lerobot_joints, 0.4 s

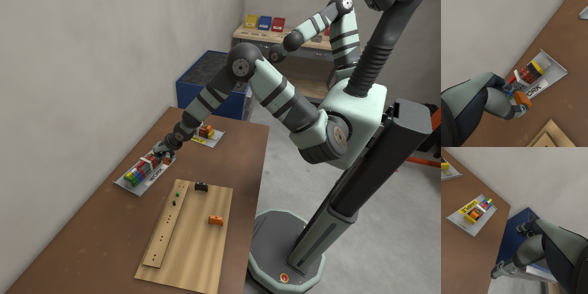R joints 150 19 54 123 55 -4 8, 461 -87 278, 0 0 -100, 100 0 0, 81, tips 13 -10 103, 18 89 104, 3 89 105, -11 90 102. L joints 131 10 -17 102 -5 8 4, 557 366 114, -1 1 -100, -94 -33 1, 15, tips 12 -20 104, 13 -57 105, 5 -37 55, -8 -34 50. Torso joints 780. Base. Camera 72 726 718, 40 -62 -68, -82 -58 5
{"right_j1.pos": 149.9, "right_j2.pos": 18.8, "right_j3.pos": 53.8, "right_j4.pos": 122.8, "right_j5.pos": 55.1, "right_j6.pos": -4.0, "right_j7.pos": 8.2, "right_grip.pos": 100, "right_thumb_x.pos": 12.5, "right_thumb_y.pos": -10.3, "right_thumb_z.pos": 103.3, "right_index_x.pos": 17.8, "right_index_y.pos": 89.0, "right_index_z.pos": 104.3, "right_middle_x.pos": 3.3, "right_middle_y.pos": 89.5, "right_middle_z.pos": 105.3, "right_ring_x.pos": -10.5, "right_ring_y.pos": 89.9, "right_ring_z.pos": 102.2, "left_j1.pos": 131.4, "left_j2.pos": 9.6, "left_j3.pos": -17.0, "left_j4.pos": 101.6, "left_j5.pos": -4.5, "left_j6.pos": 7.6, "left_j7.pos": 3.7, "left_grip.pos": 18, "left_thumb_x.pos": 12.5, "left_thumb_y.pos": -19.7, "left_thumb_z.pos": 104.3, "left_index_x.pos": 12.9, "left_index_y.pos": -56.9, "left_index_z.pos": 105.2, "left_middle_x.pos": 5.4, "left_middle_y.pos": -36.7, "left_middle_z.pos": 55.3, "left_ring_x.pos": -8.1, "left_ring_y.pos": -33.8, "left_ring_z.pos": 50.0, "t1.pos": 780.4, "forward.pos": 0.0, "left.pos": 0.0, "turn_left.pos": 0.0}

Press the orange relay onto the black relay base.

{"right_j1.pos": 149.9, "right_j2.pos": 18.8, "right_j3.pos": 53.9, "right_j4.pos": 122.9, "right_j5.pos": 55.2, "right_j6.pos": -4.0, "right_j7.pos": 8.2, "right_grip.pos": 100, "right_thumb_x.pos": 12.5, "right_thumb_y.pos": -10.2, "right_thumb_z.pos": 103.3, "right_index_x.pos": 17.8, "right_index_y.pos": 89.0, "right_index_z.pos": 104.3, "right_middle_x.pos": 3.3, "right_middle_y.pos": 89.5, "right_middle_z.pos": 105.3, "right_ring_x.pos": -10.6, "right_ring_y.pos": 89.9, "right_ring_z.pos": 102.2, "left_j1.pos": 119.7, "left_j2.pos": 9.9, "left_j3.pos": -13.2, "left_j4.pos": 75.5, "left_j5.pos": -7.8, "left_j6.pos": -7.0, "left_j7.pos": 0.8, "left_grip.pos": 0, "left_thumb_x.pos": 14.4, "left_thumb_y.pos": -35.6, "left_thumb_z.pos": 100.3, "left_index_x.pos": 14.8, "left_index_y.pos": -42.5, "left_index_z.pos": 101.2, "left_middle_x.pos": 5.4, "left_middle_y.pos": -37.7, "left_middle_z.pos": 53.1, "left_ring_x.pos": -8.1, "left_ring_y.pos": -34.8, "left_ring_z.pos": 47.8, "t1.pos": 780.4, "forward.pos": 0.1, "left.pos": 0.0, "turn_left.pos": 0.0}
